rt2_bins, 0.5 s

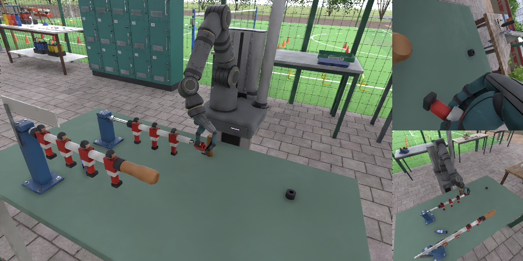R 441 84 103, 35 -7 -94, -9 99 -11, 18, tips 12 21 105, 17 51 105, 3 53 105. Base. Camera 1080 378 560, -78 -40 -48, -47 88 3

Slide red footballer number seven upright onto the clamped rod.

0 124 125 128 128 128 128 247 128 128 128 128 128 128 128 128 128 128 128 128
